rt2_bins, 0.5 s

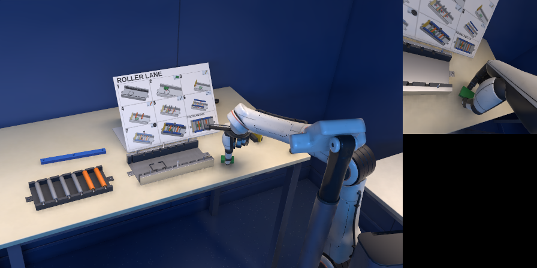R 580 210 36, 0 0 -100, 97 -22 0, 14, tips 21 42 176, 21 92 178, 9 62 90, -14 59 80, -31 59 73. Base. Camera -768 633 1054, 81 -19 -55, -18 -98 7

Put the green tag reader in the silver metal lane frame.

0 128 163 181 127 127 147 254 128 128 128 128 128 128 128 128 128 128 128 128 128 128 128 128 128 128
